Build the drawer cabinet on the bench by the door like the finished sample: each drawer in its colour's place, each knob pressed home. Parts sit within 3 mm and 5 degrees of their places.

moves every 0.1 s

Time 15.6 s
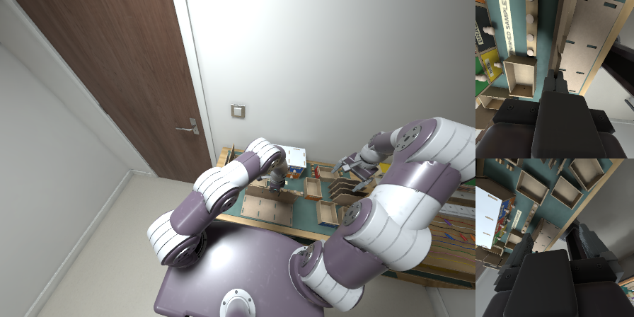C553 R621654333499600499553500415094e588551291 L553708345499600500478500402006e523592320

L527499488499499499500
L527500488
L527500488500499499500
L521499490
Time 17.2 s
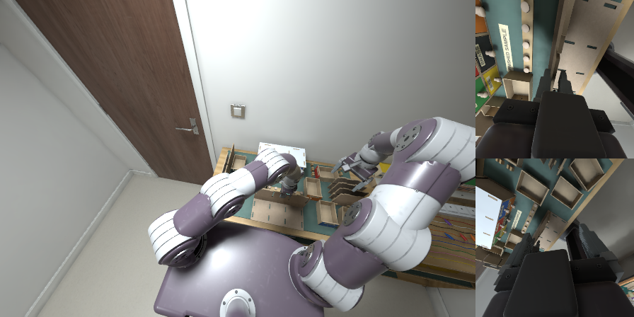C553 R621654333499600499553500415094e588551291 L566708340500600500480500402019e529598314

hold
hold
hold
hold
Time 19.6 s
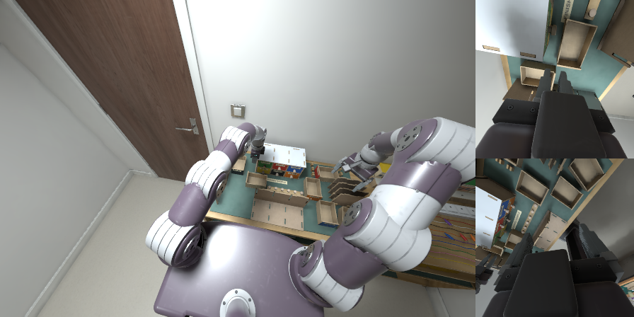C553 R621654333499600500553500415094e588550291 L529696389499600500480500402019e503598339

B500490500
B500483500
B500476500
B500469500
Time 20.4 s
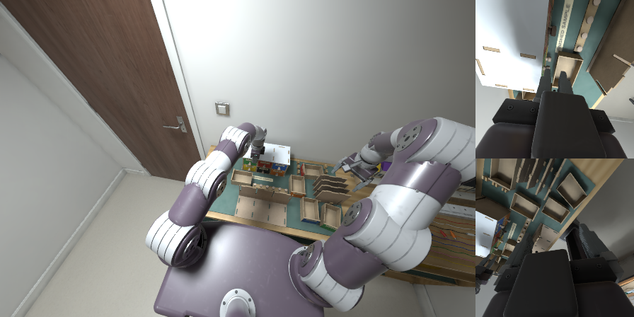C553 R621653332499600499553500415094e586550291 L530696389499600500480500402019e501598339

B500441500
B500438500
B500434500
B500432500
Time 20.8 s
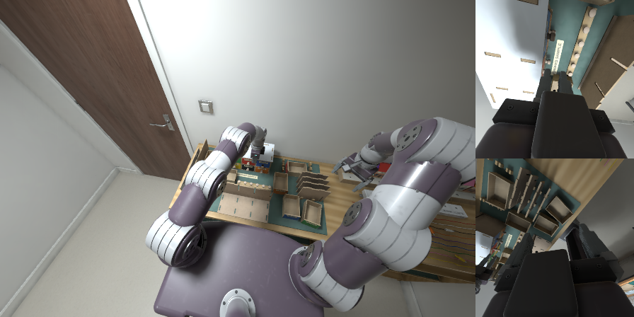C553 R621653333499600499553500415094e585550291 L530696389499600500480500402019e500598339

B501431500
B501431499
B500430499
B500431500
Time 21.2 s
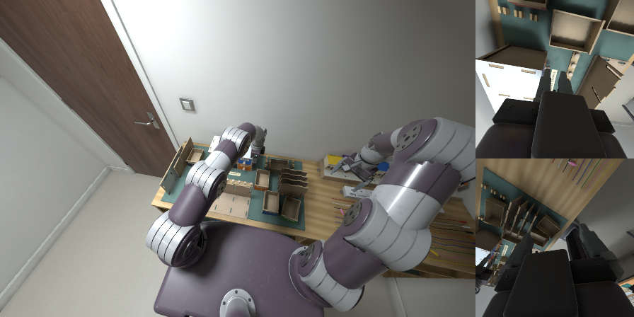C554 R621654332499600499553500415094e584550291 L529696389499600500480500402019e499598339

B500433500
B500436500
B500438500
B500442500
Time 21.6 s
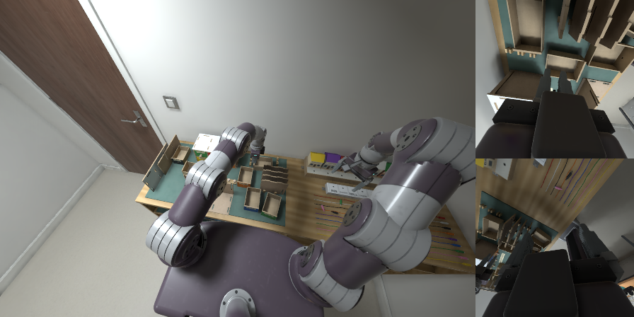C553 R621654333499600500553500415094e584550292 L529696389499600500480500402019e499598340

B500446500
B500451500
B500457500
B500463500
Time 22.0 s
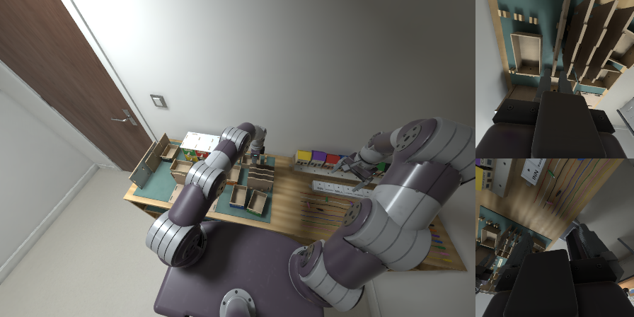C553 R620654333499600500553500415094e585550291 L529696389499600500480500402019e500598339

B500469500
B500476500
B500484500
B500491500
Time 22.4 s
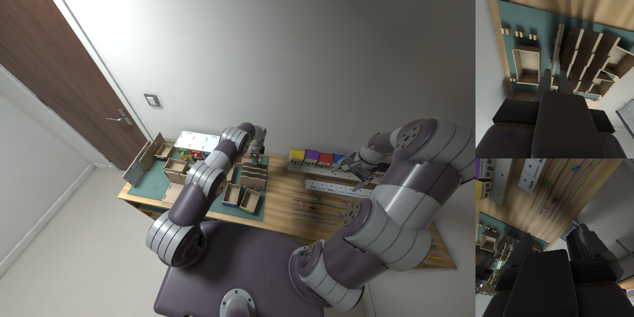C553 R620654333499600500553500415094e586550291 L528696390499600500480500402019e501598339

hold
hold
hold
hold
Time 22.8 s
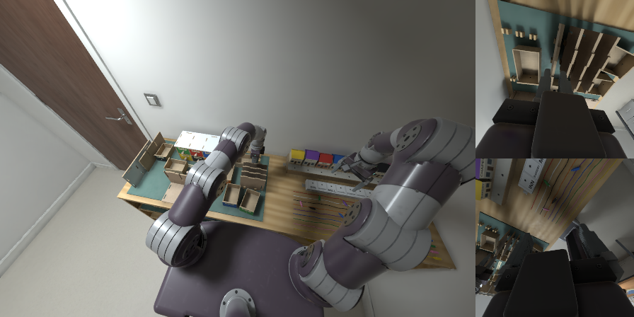C553 R621653333499600499553500415094e588550291 L529696389499600500480500402019e503598339

hold
L500510499
L498520500
L497523500
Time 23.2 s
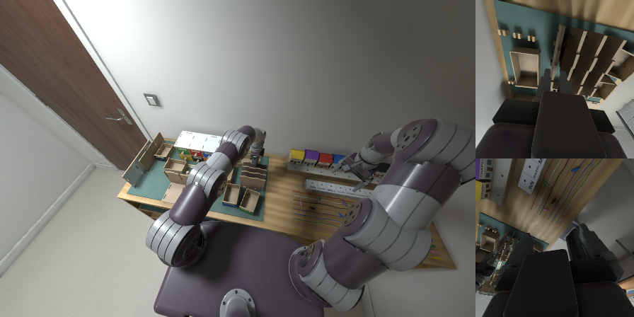C553 R621654333499600500553500415094e588550291 L529701390499600500480500402019e503602339

L498520500
L499518500
L499517499
L499511498
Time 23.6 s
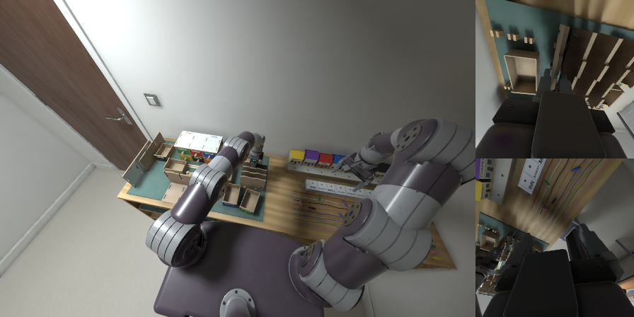C553 R621654333499600500553500415094e588550291 L529709390499600500480500402019e503610340

L499503499
hold
L498498499500500500482
hold
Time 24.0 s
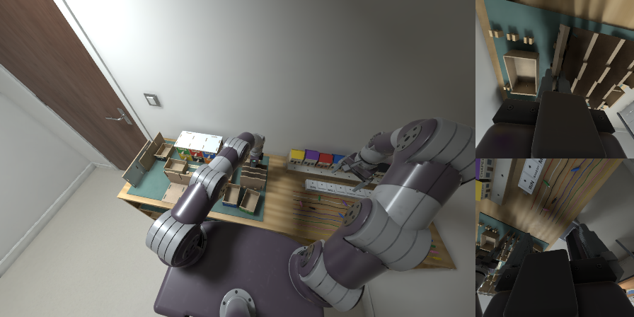C553 R621654333499600499553500415094e588550291 L529710390499600500480500402005e503611340

L499499499
hold
hold
hold
L499485499
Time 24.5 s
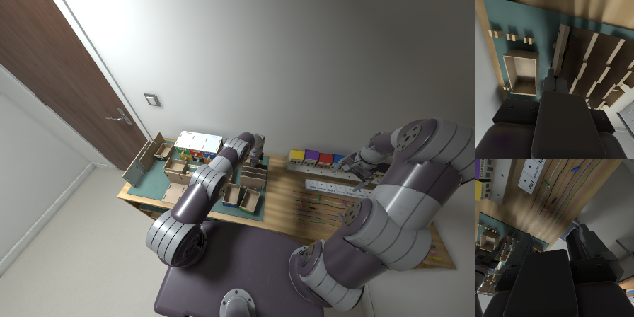C553 R621654333499600500553500415094e588550291 L529710390498600500480500402006e503611340

L498472499
L490466499500497499500
L480467498500493499500
L466468498499487499500
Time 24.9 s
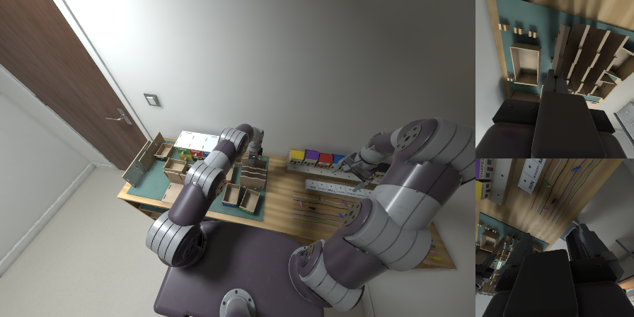C553 R621654332499600499553500415094e588550291 L525698390500600501485500401006e501598340

L456470498499483499500
L450472496500481500500
L449472494500480500500
L450472489499479499500
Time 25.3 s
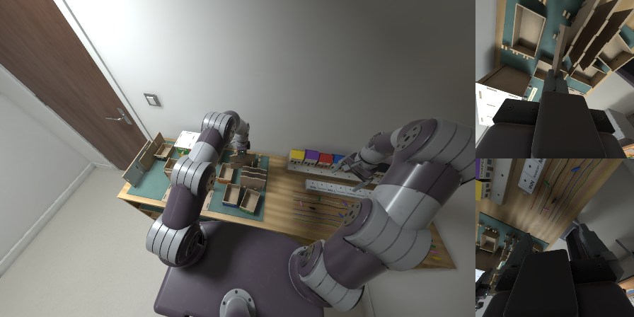C553 R621654332499600499553500415094e588550291 L507686388501600501511501401006e490581339

L452473484498479499500
L452474481498479500500
L452475480499478500500
L451476478499477500500
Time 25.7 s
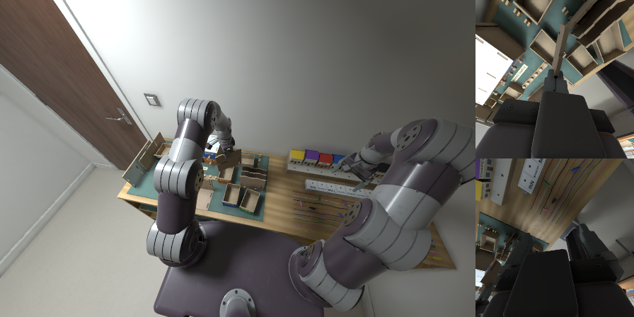C553 R621654333499600499553500415094e588550291 L487675381502600500541499409006e477567334

L451477476499477501500
L451482474499477501500
R499499499 L451486472500476501500
L451491470499475501500
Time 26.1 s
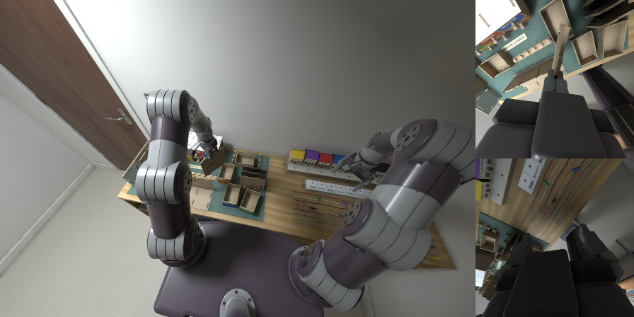C553 R621654333499600499553500415094e589551291 L468668371502600501569499427006e466556326

L451495469499475501500
L452499468499474502500
L453502466499474502500
L455508464499474502500
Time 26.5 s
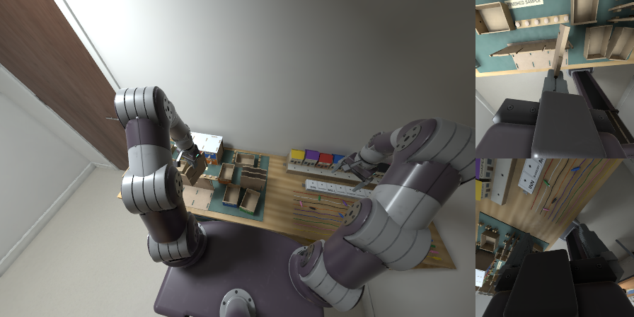C553 R621654333499600499553500415094e589551291 L448667358500600500590500457006e456552319

L460512466499476502500
L475508478499484501500
L490502491
hold
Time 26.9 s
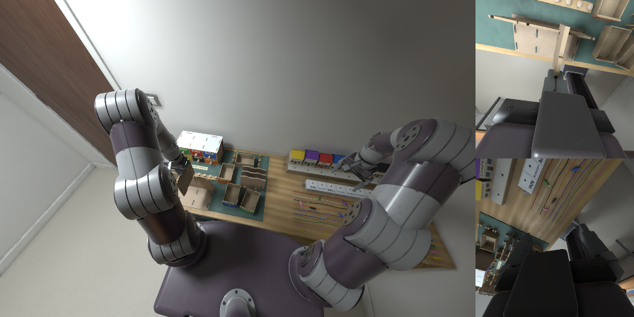C553 R621653333499600500553500415094e589551291 L438670349499600499598501479006e450552317

hold
hold
L500499498500500500500
L500503497
